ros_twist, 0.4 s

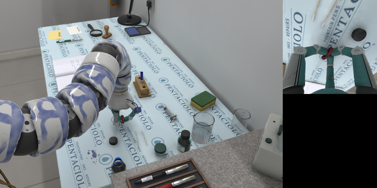R 469 230 28, 0 0 -100, -99 -17 0, 6, tips 0 -14 132, 8 5 131, -7 5 131. Camera 484 -490 723, 7 79 -62, 100 -8 0

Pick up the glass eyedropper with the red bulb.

twist: {linear: {x: -0.001, y: 0.002, z: 0.101}, angular: {x: 0.00, y: 0.00, z: 0.00}}
gripper: {position: 0.000}
thumb: {thumb_x: 0.000, thumb_y: 0.002, thumb_z: -0.002}
index: {index_x: 0.000, index_y: 0.000, index_z: 0.000}
middle: {middle_x: -0.002, middle_y: -0.003, middle_z: -0.001}
